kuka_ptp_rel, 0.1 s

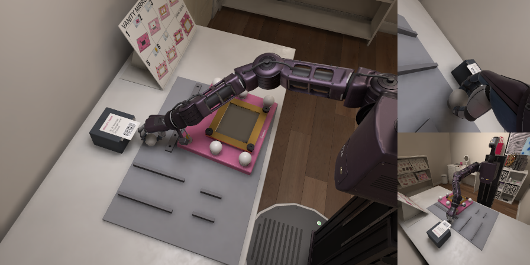R joints 80 15 -106 60 39 -36 62, 686 -17 39, 25 -2 -97, 93 29 23, 31, tips 12 17 104, 21 61 105, 4 60 105, -8 33 51, -17 34 46. Torso joints 638. Base. Camera 374 517 943, 15 -55 -82, -95 -32 4

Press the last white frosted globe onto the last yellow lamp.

PTP_REL {A1 0.78, A2 0.83, A3 0.33, A4 2.22, A5 -0.15, A6 -1.37, A7 0.42}
GRIP(15.8)
